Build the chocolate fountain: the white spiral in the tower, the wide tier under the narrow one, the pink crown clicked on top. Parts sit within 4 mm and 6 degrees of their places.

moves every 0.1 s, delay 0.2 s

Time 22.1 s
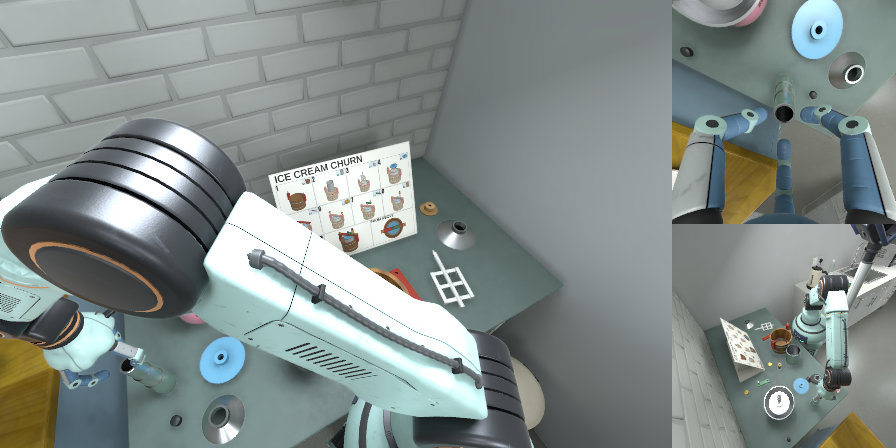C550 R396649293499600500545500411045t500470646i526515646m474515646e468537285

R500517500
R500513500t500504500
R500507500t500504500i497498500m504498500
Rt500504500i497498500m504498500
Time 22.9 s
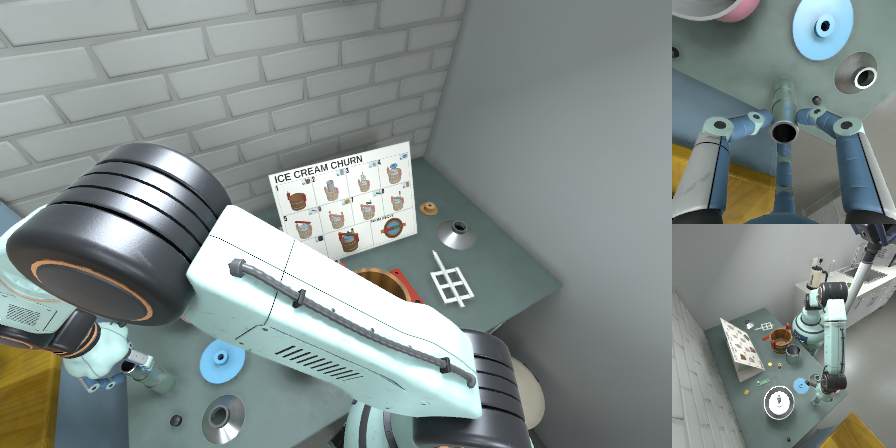C550 R396659293499600500545500411031t500477646i521512646m480512646e464542285

Rt500512494i485491492m516490491
Rt500524487i471484481m530482479
Rt500528483i466481475m535480473
R500496500t500523487i471484481m530483480
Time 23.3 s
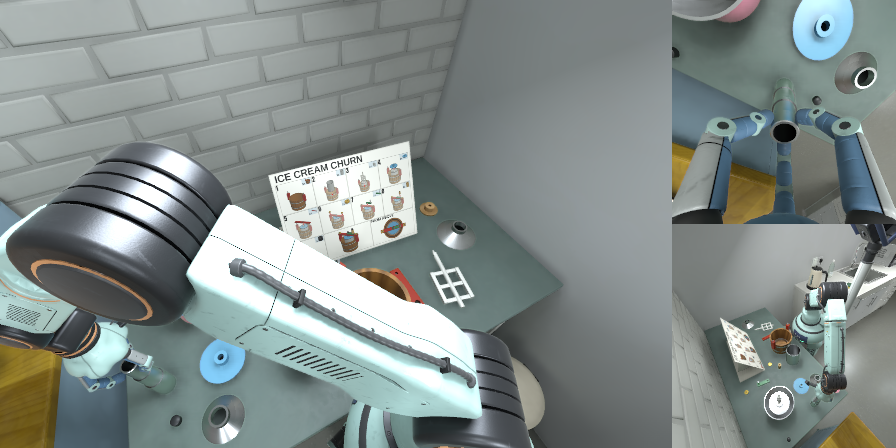C550 R396659293499600500545500411028t500479646i520511646m481511646e464542285

R500487501t500522488i472485482m529484481
R500476504t500521489
R502465512
R503458521t500523487i469483479m531482478
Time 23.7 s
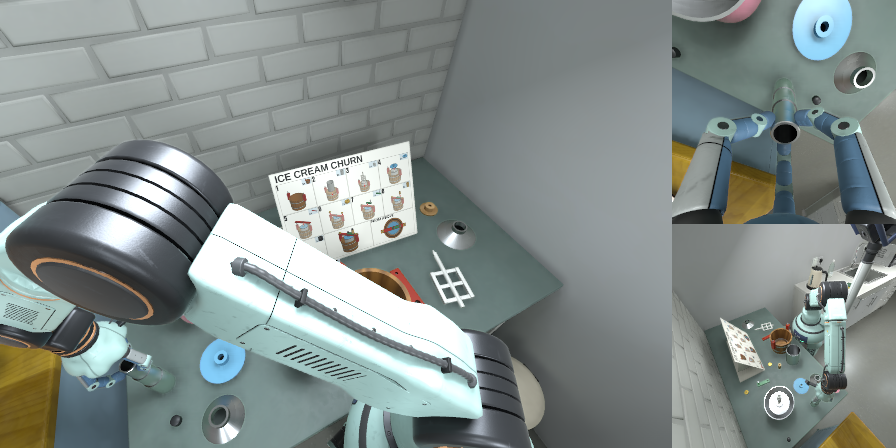C550 R396656293499600500545500411025t500481645i519511645m482511646e465541285

R503455526500500499500t500527484i466481475m534480474
R503456527t500529481i463480470m537479469
R503456527t500530481m538479469
R503455528
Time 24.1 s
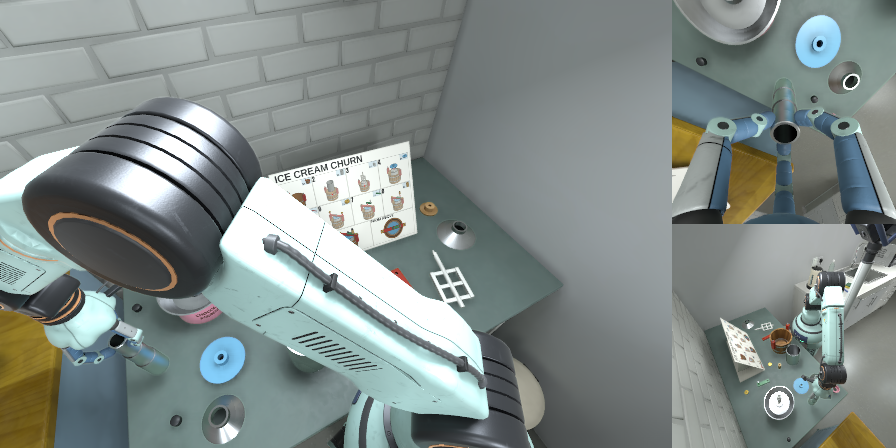C550 R396640301499600500545500411025t500481645i519511645m482510645e472534287

R503456528t500529482i463479470
R503456528
R503455527
R503455527
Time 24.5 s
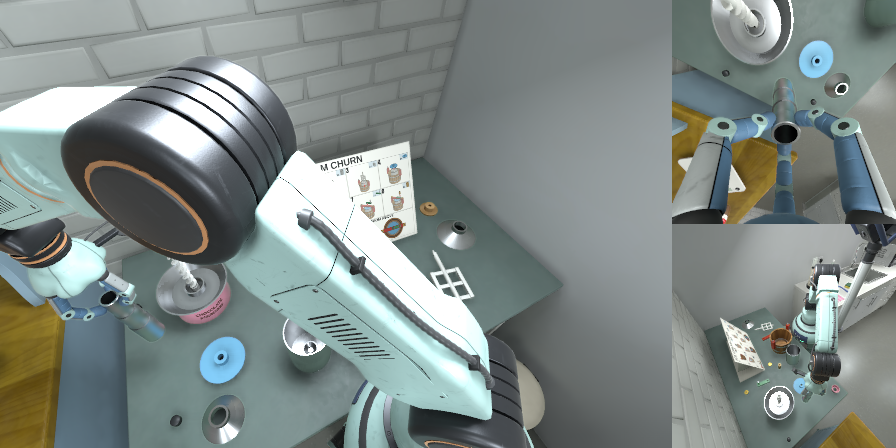C550 R398621313499600500545500411025t500481645i519511645m482511645e477530291

R503456527
R503456528
R504456528
R504462529
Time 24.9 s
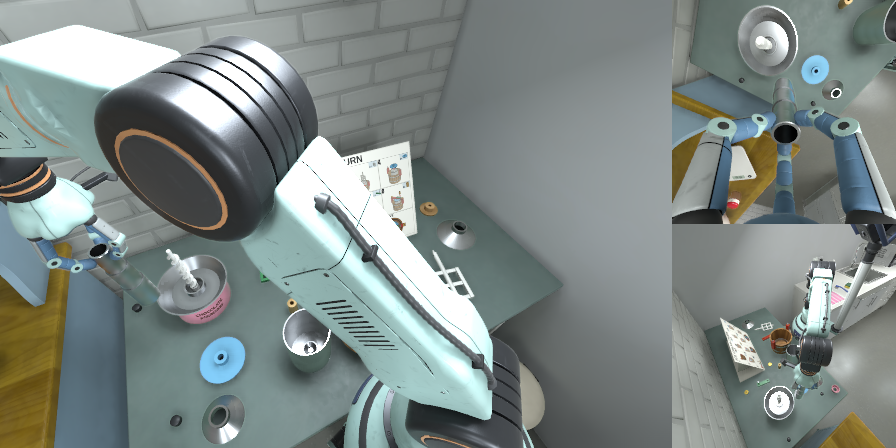C550 R399601324499600500545500411025t500481645i519511645m482511645e480529295

R504477535
R504495539
R503513534
R502521524
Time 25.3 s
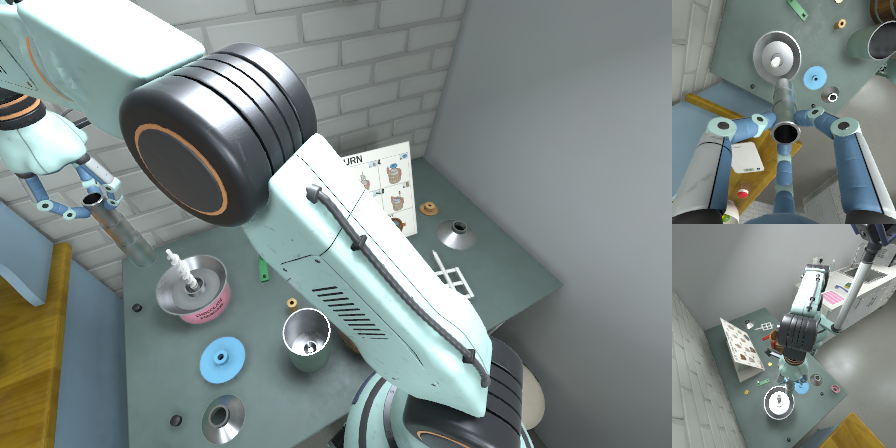C550 R401586338499600500545500411025t500481645i519511645m482511645e479532301

R501520512
R501513503i462480469
R501506500
hold
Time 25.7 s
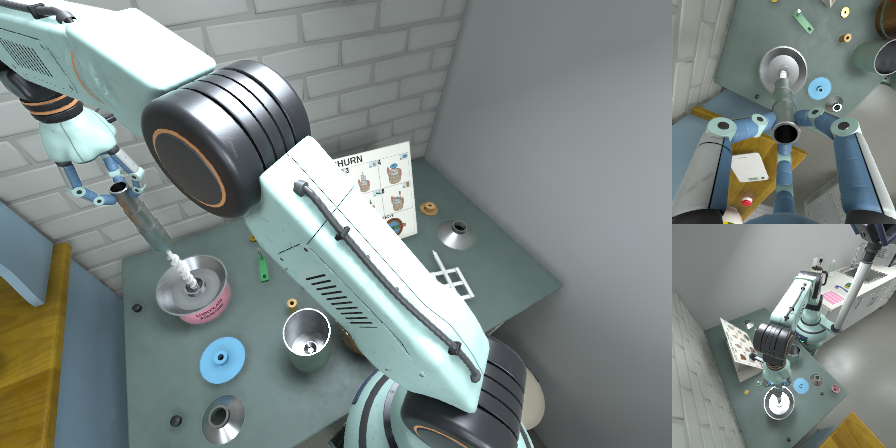C550 R402593349500600500545500411025t500481645i519511645m482511645e477537306

hold
hold
hold
R499504500499500500500
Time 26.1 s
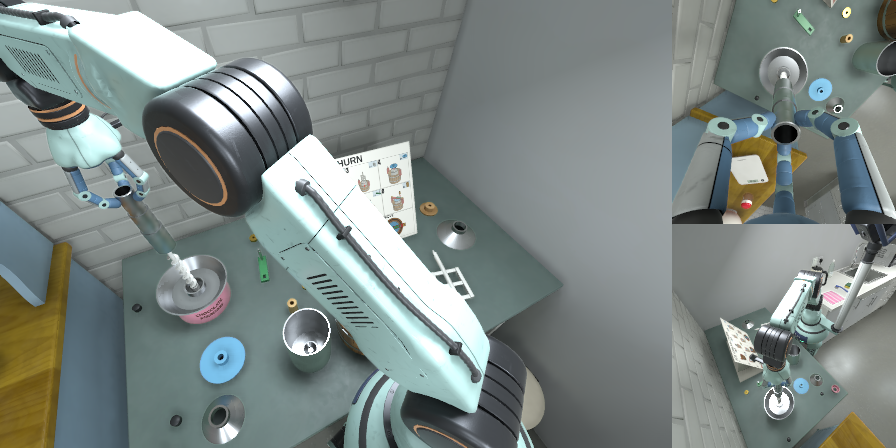C550 R402594349500600500545500411025t500481645i518511645m482511645e478536306

R498509501
R499516501
R500521500499500500500
R500523499
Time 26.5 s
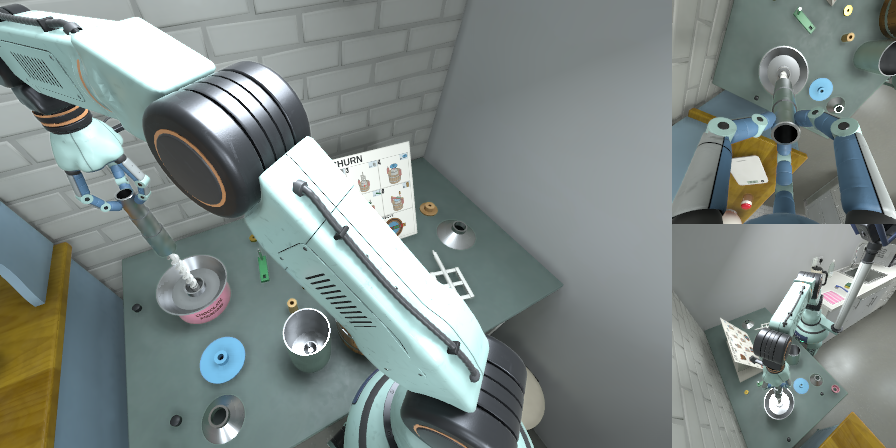C550 R401597349500600499545499411025t500481645i518511645m482511645e477537307

R500524500
R500527500i462480469m539480468
R500531500
R500534500
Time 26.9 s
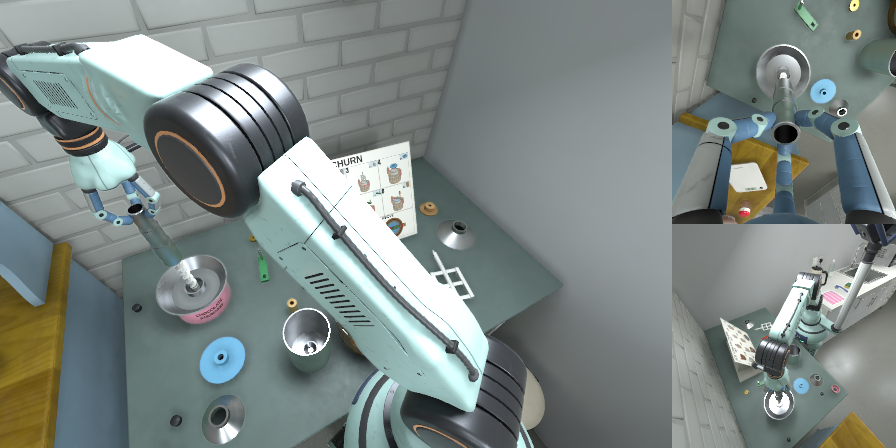C550 R401608349500600498545499411025t500481645i518511645m482511645e477538307

R501538500
R500538500500500500500
R500538500
R500532500
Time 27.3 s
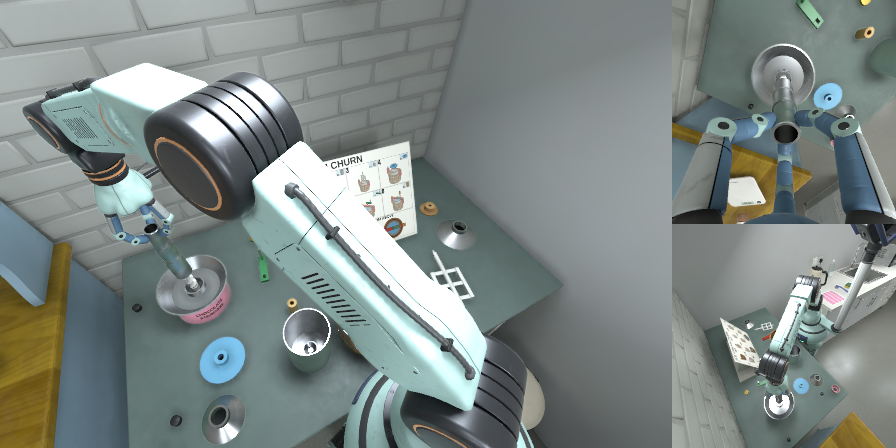C550 R401624349500600498545498411025t500482645i519511645m482511645e475540308

R500525500
R500519500
R500515500t500528483
R501513500
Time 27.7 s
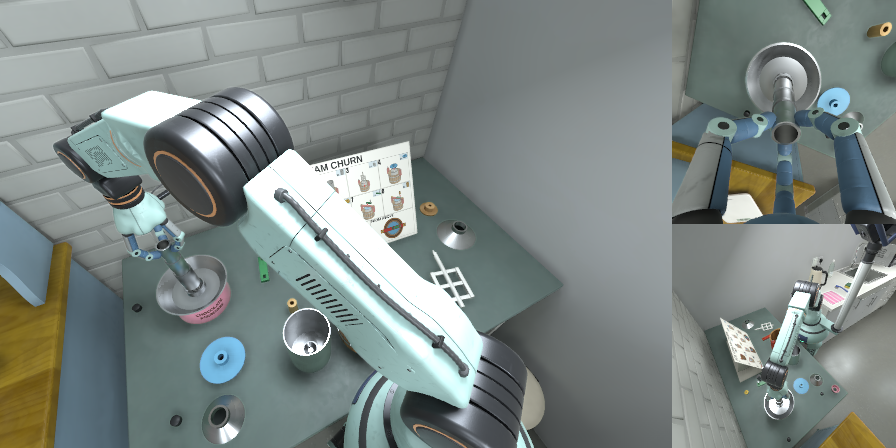C550 R401637349500600498545498411025t500482645i519511645m482511645e472544310

R501512500
R500506500
hold
hold
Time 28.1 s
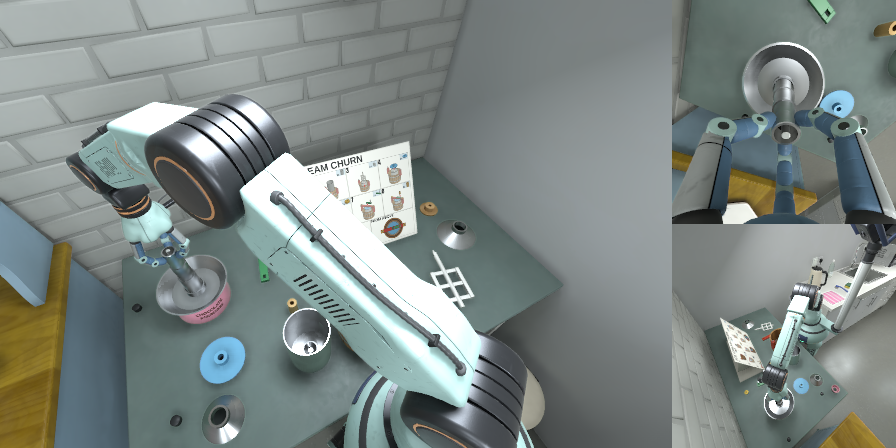C550 R401642349500600498545498411025t500482645i519511645m482511645e471546311

Rt500524487i466483475m534482475
Rt500511495i484492492m516491492
Rt500499500i500500501m500500501
Rt500497500i502501500m498501500
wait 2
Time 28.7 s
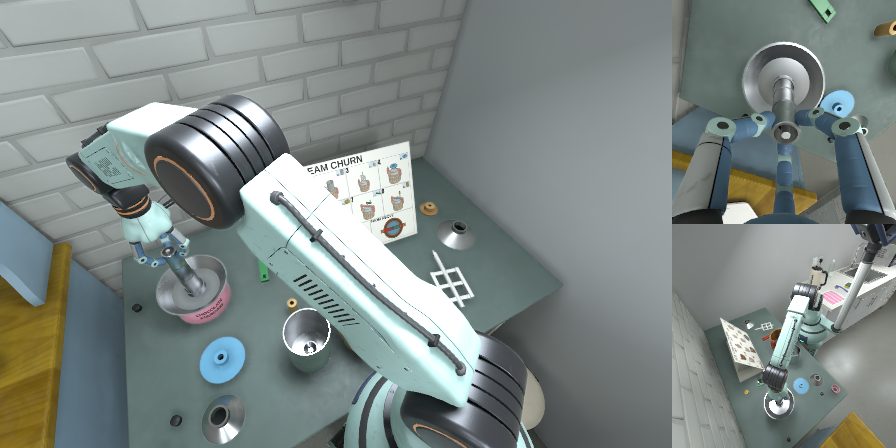C550 R401642349500600498545498411028t500480645i520512646m481512646e471546311

R500489500t500498500i502502500m498502500
R502477500t500484501i513508501m487508501
R510467503500502500500
R521468506500504500500t500488501i509505501m490505500
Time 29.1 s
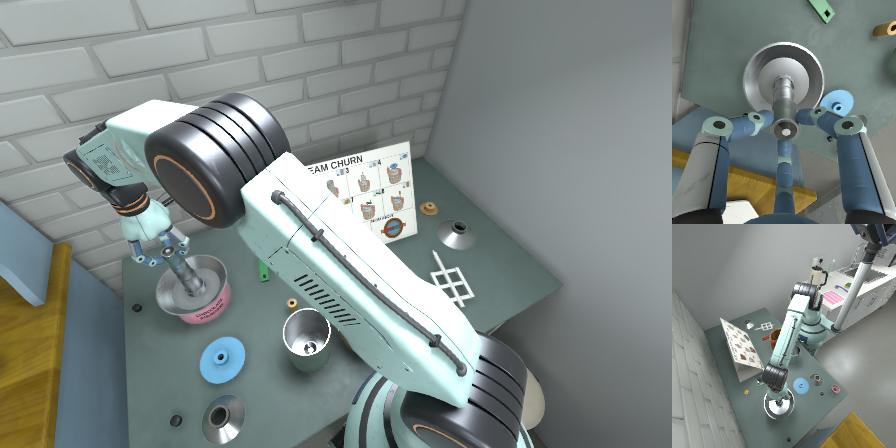C550 R401639349500600498545498411033t500477645i522513646m479513646e472545311

R535483510500506500500
R546501514500507499500i501500500
R551510515499508499500t500499500
R551511515500509500500
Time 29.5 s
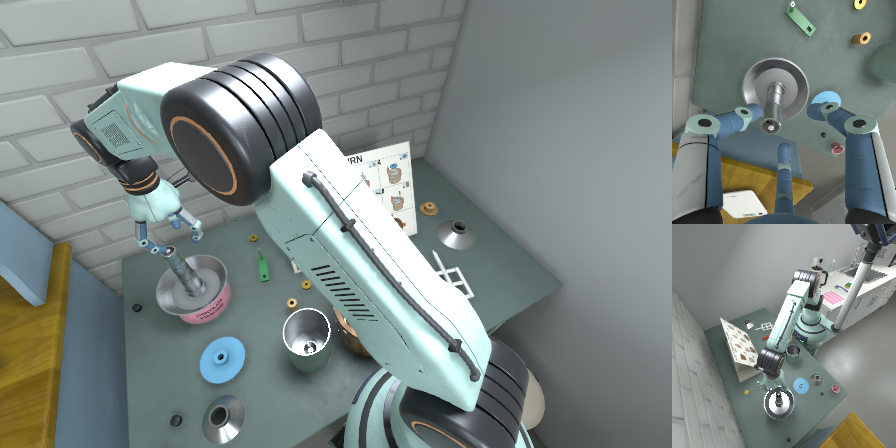C550 R413630353500600499539499408060t500463646i533519647m468519646e479536310

R551511515500509500500
R552511515500509499500
R552512516500510499500
R551512515500510500500
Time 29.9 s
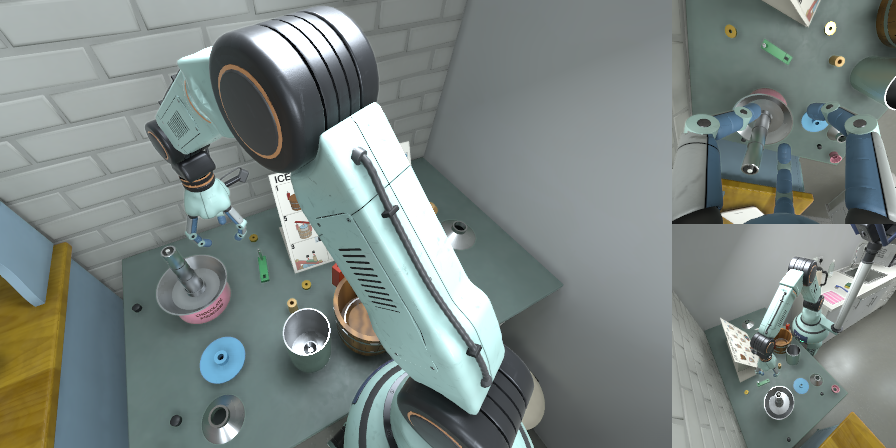C550 R435635360499600498526498403060t500462646i533519647m467519646e491529311

R551511515500510500500
R551511515501511499500
R551512515501512499500
R550512515500511499500
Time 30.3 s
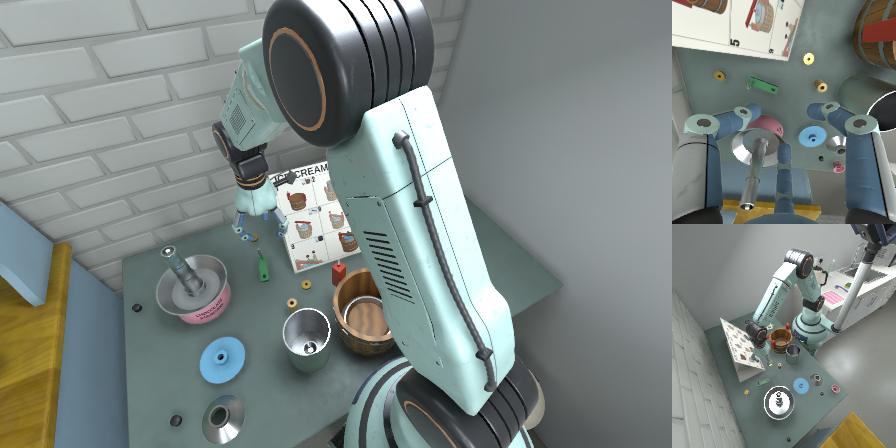C550 R458640367499600498511498401060t500462646i533519647m467519646e501524314

R551511515500511499500
R551511515500512499500
R552511515500512499500
R551512515500512500500
